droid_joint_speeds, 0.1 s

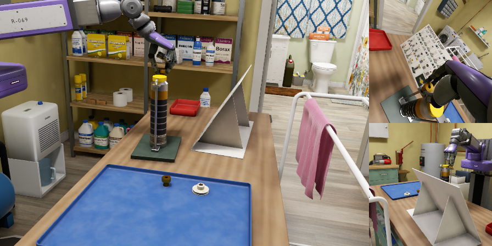R joints -23 99 47 3 -63 -6, 620 267 285, -1 -1 -100, 88 47 -1, 19, tips 15 30 122, 24 64 123, 6 64 123, -8 28 66, -16 30 57. Torso joints 705. Base. Camera 908 -838 503, -17 92 -34, 98 19 5

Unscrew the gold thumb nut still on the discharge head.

[0.31, -0.04, 0.148, 1.22, -0.78, -2.33, 0.96, 0.000, 0.000, 0.000, 0.000, 0.000, 0.000, 0.000, 0.000, 0.000, 0.001, -0.002, -0.016, -0.004, 0.009, 0.001, 0.000, 0.000, 0.000, 0.00]
